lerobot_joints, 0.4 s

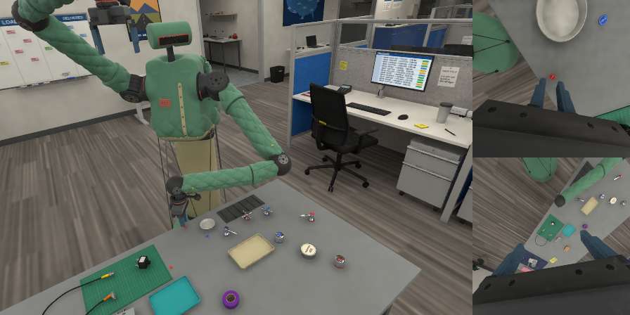R joints 140 22 -102 90 -45 98 -113, 641 34 805, 0 0 -100, 0 100 0, 110. L joints 44 40 -69 117 54 -94 -21, 599 115 33, 1 0 -100, 100 0 1, 22. Torso joints 786. Camera 1520 507 902, -87 -11 -49, -10 99 -6
{"right_j1.pos": 139.8, "right_j2.pos": 21.7, "right_j3.pos": -102.2, "right_j4.pos": 90.4, "right_j5.pos": -44.5, "right_j6.pos": 97.7, "right_j7.pos": -113.3, "right_grip.pos": 100, "left_j1.pos": 43.5, "left_j2.pos": 40.3, "left_j3.pos": -69.1, "left_j4.pos": 116.9, "left_j5.pos": 53.5, "left_j6.pos": -94.4, "left_j7.pos": -21.3, "left_grip.pos": 20, "t1.pos": 785.5}

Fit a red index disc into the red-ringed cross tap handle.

{"right_j1.pos": 139.8, "right_j2.pos": 21.7, "right_j3.pos": -102.2, "right_j4.pos": 90.3, "right_j5.pos": -44.5, "right_j6.pos": 97.7, "right_j7.pos": -113.3, "right_grip.pos": 100, "left_j1.pos": 43.4, "left_j2.pos": 40.4, "left_j3.pos": -69.2, "left_j4.pos": 116.7, "left_j5.pos": 53.3, "left_j6.pos": -94.2, "left_j7.pos": -21.4, "left_grip.pos": 20, "t1.pos": 785.4}
